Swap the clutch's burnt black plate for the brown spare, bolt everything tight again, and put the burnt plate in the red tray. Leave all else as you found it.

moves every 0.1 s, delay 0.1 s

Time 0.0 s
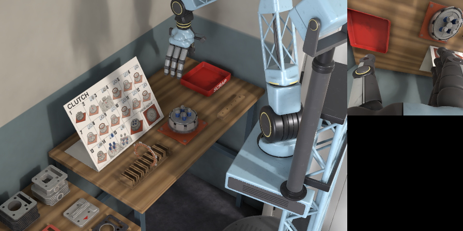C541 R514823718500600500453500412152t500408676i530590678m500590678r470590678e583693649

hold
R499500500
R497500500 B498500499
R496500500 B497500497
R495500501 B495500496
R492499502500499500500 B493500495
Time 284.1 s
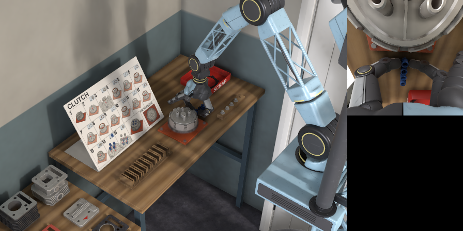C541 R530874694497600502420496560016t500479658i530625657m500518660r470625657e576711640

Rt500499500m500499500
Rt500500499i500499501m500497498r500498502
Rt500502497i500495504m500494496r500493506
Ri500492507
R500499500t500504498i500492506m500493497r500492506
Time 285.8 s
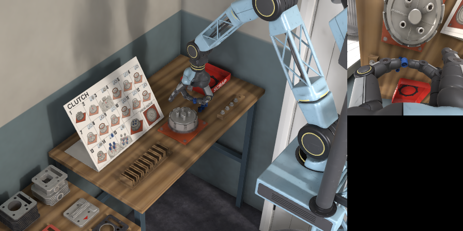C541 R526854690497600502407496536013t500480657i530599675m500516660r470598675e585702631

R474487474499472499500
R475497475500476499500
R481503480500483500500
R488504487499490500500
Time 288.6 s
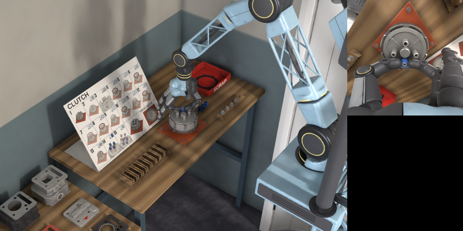C541 R513857677498600499401498487014t500479657i530599675m500516660r470598676e581704632

R500496500t500498500m500501500
R500492500t500494500i500502499m500506499r500502499
R500489500i500513492m500507499r500514492
R502486502500502500500t500496501i500519488m500505500r500517490
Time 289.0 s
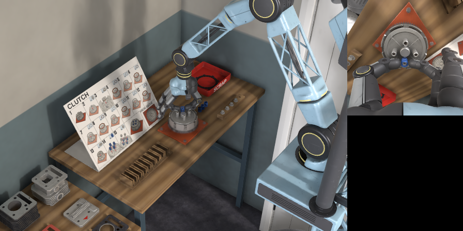C541 R513855677498600499401498487018t500477657i530600675m500518660r470598675e582704631

R505485506500505500500t500500501i500518487r500516490
R513486515500512500500i500512491r500512491
R521491524500519501500t500501500i500508493r500509493
R529500532500526501500i500506495r500508493
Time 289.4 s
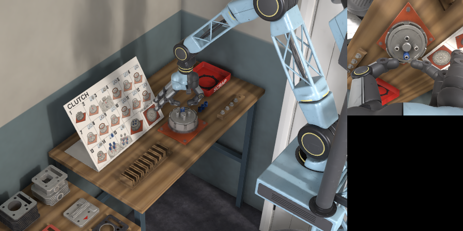C541 R516850679498600500400498495026t500474658i530619662m500523660r470616665e585701629

R532510535500530501500r500506495
R529523532500532500500r500503497
R524531526501531500500r500504497
R517533519501525500500
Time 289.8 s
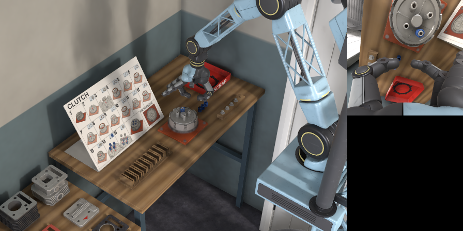C541 R528853692496600501406496535026t500474658i530625657m500524660r470622659e587702633

R512529513501519501500r500502498
R507520508501511501500
R503511503501505500500
R500504500
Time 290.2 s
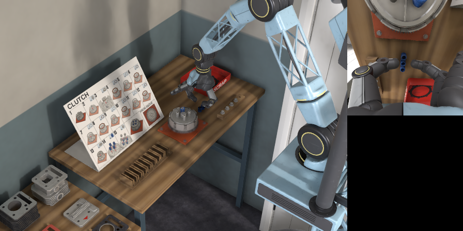C541 R533864698496600502420496559026t500474658i530625657m500524660r470625657e582707638

hold
hold
hold
hold
R501502500
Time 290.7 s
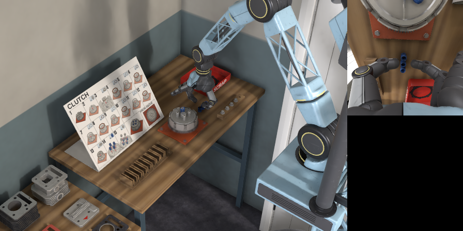C541 R533866699497600503421495561026t500474658i530625657m500523660r470625657e581708638

R501505500
R501508500
R501511501
R501512501
